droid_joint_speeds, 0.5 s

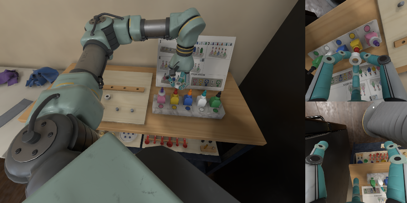R joints 155 48 -137 130 -80 88 123, 335 -254 1122, 0 0 -100, 0 100 0, 142, tips 0 -82 147, 71 41 147, -71 41 147. L joints 99 47 -90 103 -122 117 147, 488 249 1027, 0 0 -100, -64 77 1, 28, tips 0 19 146, 19 -11 146, -21 -12 146. Torso joints 370. Base. Head 41 49. Camera 85 51 1402, 50 43 -75, 65 -76 0

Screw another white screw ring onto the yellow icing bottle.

[0.00, 0.00, 0.00, 0.00, 0.00, 0.00, 0.00, 0.00, 0.000, 0.000, 0.000, 0.000, 0.000, 0.000, 0.000, 0.000, 0.000, -0.14, 0.02, 0.00, 0.04, -0.06, -0.12, 0.07, 0.91, 0.000, 0.000, 0.000, 0.000, 0.000, 0.000, 0.000, 0.000, 0.000, 0.000, 0.000, 0.000, 0.000, 0.00, 0.00]
